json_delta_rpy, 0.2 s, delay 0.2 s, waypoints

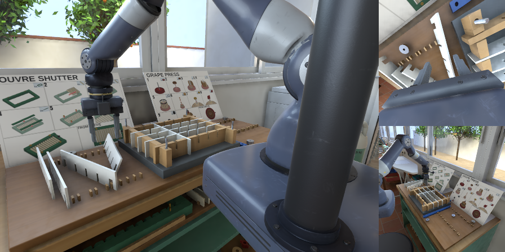R 492 334 90, 0 0 -100, 6 -100 0, 58. Base. Camera -182 360 317, 87 -40 -29, -42 -91 2

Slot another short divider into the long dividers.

{"arm": {"position": {"x": 0.0, "y": 0.3, "z": -28.6}}, "base": {"forward": 0.1, "left": 0.0, "turn_left": 0.0}}
